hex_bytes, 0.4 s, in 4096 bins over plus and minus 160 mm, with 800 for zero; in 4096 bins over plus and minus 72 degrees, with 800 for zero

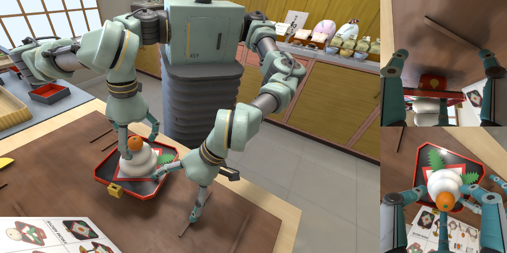R -130 350 356, 0 100 0, 84 0 -54, 74, tips 0 -45 146, 40 22 147, -39 22 146. L 3 454 294, -38 92 4, 36 19 -91, 142, tips 0 82 147, 71 -41 147, -71 -42 146. Base. Camera 515, 3 63 78, 100 -5 0

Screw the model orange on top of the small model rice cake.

80B80F7F68058003351E980074080389585C80575C8608048008008008008008000F980080080080080080080380C809800800800
